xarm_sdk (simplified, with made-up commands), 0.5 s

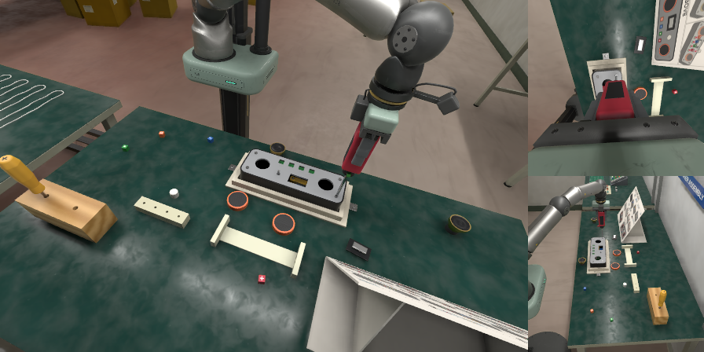R 466 568 214, 0 0 -100, 100 0 0, 42. Base. Camera 888 486 550, -63 -18 -76, -34 94 6
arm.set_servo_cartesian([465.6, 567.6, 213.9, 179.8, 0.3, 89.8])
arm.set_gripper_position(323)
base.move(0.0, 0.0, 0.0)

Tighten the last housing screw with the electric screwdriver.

arm.set_servo_cartesian([465.6, 567.7, 206.9, 180.0, 0.4, 89.8])
arm.set_gripper_position(247)
base.move(0.0, -0.2, 0.0)
